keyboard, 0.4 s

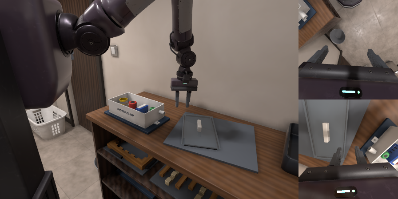R 150 319 709, -1 100 0, -100 -1 3, 36. L -480 139 926, 0 100 0, -99 0 -15, 110. Base. Camera 442, 0 38 92, 100 0 0

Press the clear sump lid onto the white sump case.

R> d64 f30 s37 e9
